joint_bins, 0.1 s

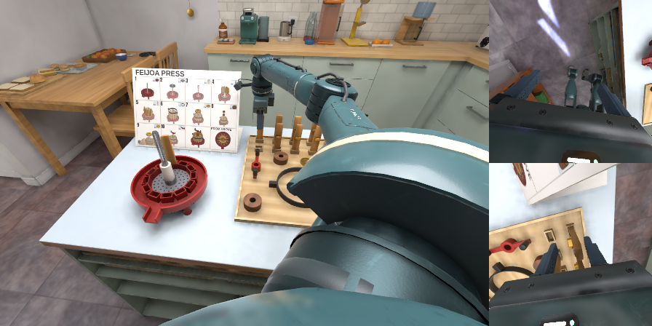R joints 77 62 -72 40 77 -85 -56, 493 -642 108, 5 -9 -99, 55 -83 10, 50. L joints 133 48 -109 102 -60 98 -128, 413 225 341, 0 0 -100, 0 -100 0, 110. Torso joints 376. Base. Head -50 41. Camera 84 -64 512, 49 -58 -66, -76 -65 0

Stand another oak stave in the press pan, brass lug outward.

128 127 128 127 128 128 127 24 128 128 128 128 128 128 128 255 128 128 128 128 128 128
